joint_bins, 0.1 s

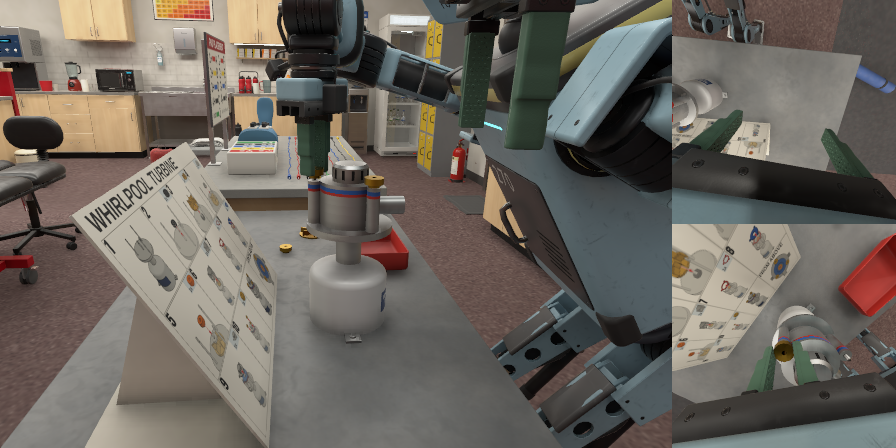R joints 137 -8 -84 74 104 -98 -67, 451 120 252, 0 0 -100, -49 -87 0, 25. L joints 60 121 1 122 130 -100 28, 295 417 348, 0 0 -100, 0 100 0, 110. Torso joints 348. Base. Camera 398 741 375, 3 -95 -32, -100 -4 1

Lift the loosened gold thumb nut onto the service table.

129 128 128 127 129 128 87 37 128 128 128 128 128 128 128 255 128 128 128 128
